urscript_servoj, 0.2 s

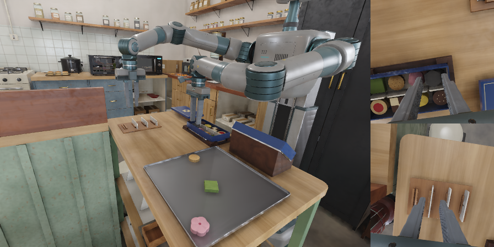R joints 106 27 -124 66 114 -72 119, 755 -268 112, 0 0 -100, -100 -4 0, 30. L joints 78 6 -85 102 78 -96 97, 498 -86 55, 0 0 -100, 3 -100 0, 40. Torso joints 680. Base. Camera 950 603 345, -47 -81 -35, -87 48 5
servoj([1.8423, 0.4661, -2.1659, 1.1495, 1.9974, -1.2598, 2.0738]) # right
rq_move(195) # right
servoj([1.3603, 0.1053, -1.4888, 1.7863, 1.3690, -1.6718, 1.6898]) # left
rq_move(175) # left
set_torso([0.680])
set_base([0.000, 0.000, 0.0000])

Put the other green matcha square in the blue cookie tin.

servoj([1.4114, 0.1728, -1.4413, 1.8183, 1.4344, -1.7066, 1.5924]) # left
set_base([0.000, 0.000, 0.0002])
